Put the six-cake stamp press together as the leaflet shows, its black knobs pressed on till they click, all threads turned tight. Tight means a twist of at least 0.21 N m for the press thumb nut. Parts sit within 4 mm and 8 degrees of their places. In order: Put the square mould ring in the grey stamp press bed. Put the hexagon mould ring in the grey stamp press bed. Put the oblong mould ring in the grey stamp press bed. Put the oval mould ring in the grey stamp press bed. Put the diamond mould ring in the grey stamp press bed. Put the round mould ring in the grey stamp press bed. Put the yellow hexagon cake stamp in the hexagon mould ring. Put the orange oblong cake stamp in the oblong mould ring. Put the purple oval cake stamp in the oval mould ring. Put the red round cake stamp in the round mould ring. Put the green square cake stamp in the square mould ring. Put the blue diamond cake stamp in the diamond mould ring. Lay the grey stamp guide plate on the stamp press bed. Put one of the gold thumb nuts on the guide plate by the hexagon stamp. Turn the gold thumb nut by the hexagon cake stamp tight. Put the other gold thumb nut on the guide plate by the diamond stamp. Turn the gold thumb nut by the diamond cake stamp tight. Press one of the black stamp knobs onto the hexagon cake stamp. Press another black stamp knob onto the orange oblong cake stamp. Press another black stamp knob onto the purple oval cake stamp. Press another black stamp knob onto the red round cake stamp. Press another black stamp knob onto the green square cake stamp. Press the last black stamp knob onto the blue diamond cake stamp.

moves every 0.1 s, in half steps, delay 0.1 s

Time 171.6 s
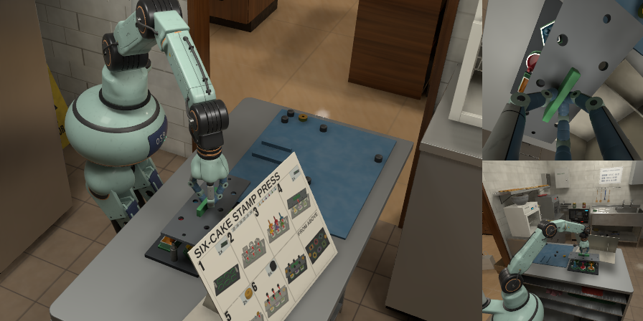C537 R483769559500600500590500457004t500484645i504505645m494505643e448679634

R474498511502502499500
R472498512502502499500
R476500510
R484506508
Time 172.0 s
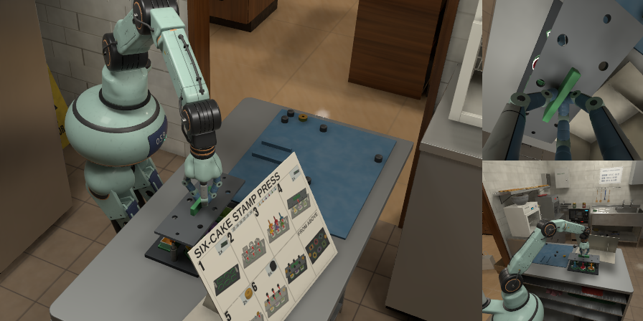C537 R478769561500600501590500456004t500484645i504505645m494505643e445676636

R491508505
Rt499531478i475474472
Rt499531478
Rt499531478
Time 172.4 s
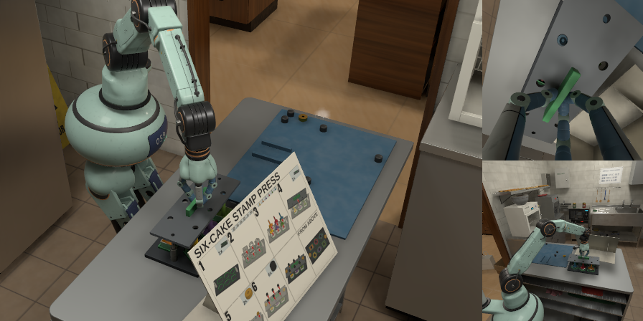C537 R476771561500600501590500456004t500484645i504505645m494506643e445676636

Rt499531478
Rt499531478
Rt499531478
R498498501t499531478
R498502501500502500500t499531478i475474473
R499506503t499531478
R499506503t499531478
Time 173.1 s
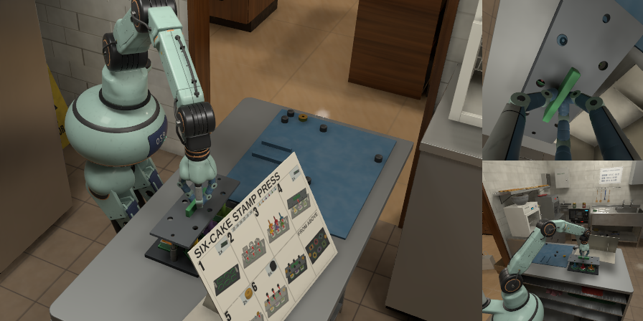C537 R476772561500600501589500455004t500484645i504505645m494506643e445676635

R500506500t499531478
R500506500t499531478
R500506500t499531478
R501506502t499531478
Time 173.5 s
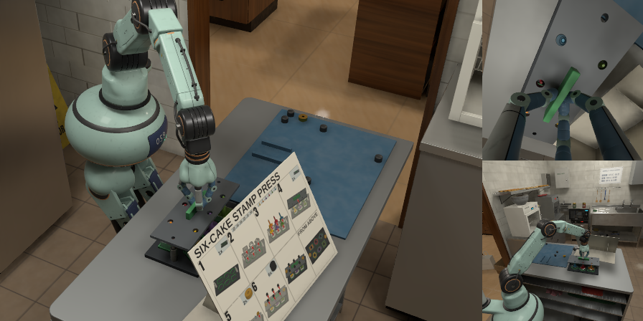C537 R476774561500600501589500455004t500484645i504505646m495506643e445677635

R501506502t499531478i475474473
R499506503t499531478
R498506501t499531478
R500508500t499531478
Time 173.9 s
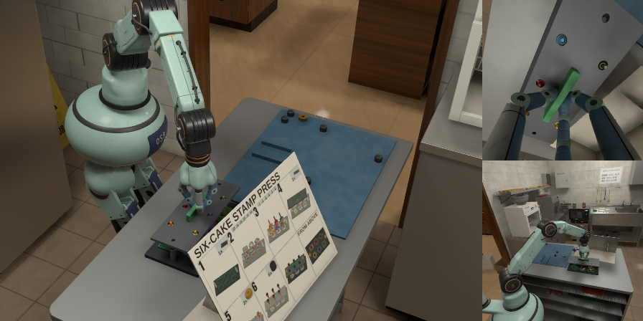C537 R476776562500600501589500455004t500484645i504505646m495506643e445677635

R500506500t499531478
R500506500t499531478i476474473
R498506501t499531477
R499506503t499531478
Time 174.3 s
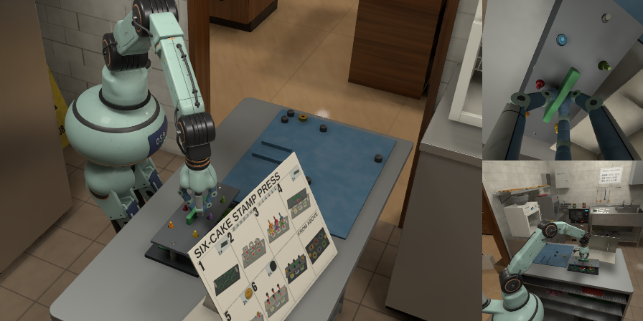C537 R476779561500600501589500455004t500484645i504505646m495506643e446678634

R501506502t499531478
R500506500t498531478
R500504500t498531478
Rt498532478i476474474
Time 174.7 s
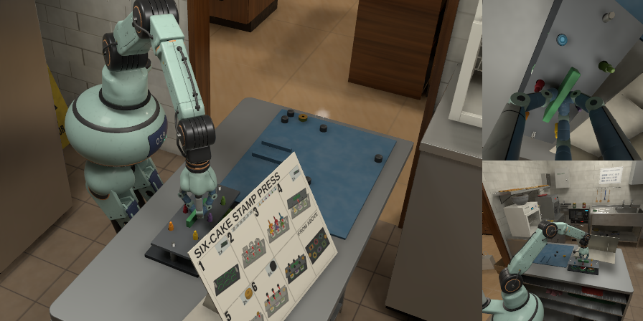C537 R476781562501600501589500455004t500484645i505505646m495506643e446679633

R500496500t498532478
Rt498532478
Rt498531478
Rt498532478
Rt498532478i476473474
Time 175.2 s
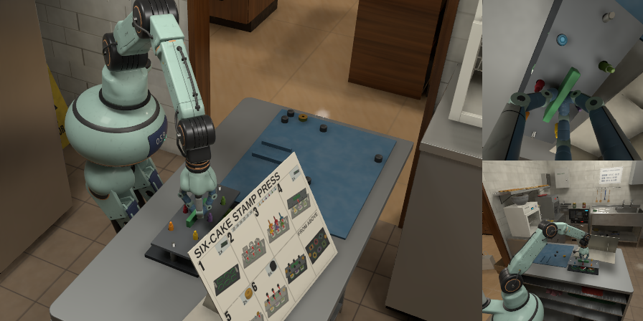C537 R476781562501600501589500455004t500484645i505505646m495506643e446679633

Rt498532478
R500500500t499529480i475477476m525483477
Rt499514492i488490491m512492491
Rt500499500i501500500m499500500
R500498500t500497500i502501500m498501500
R500496500t500496500i504502500m497502500
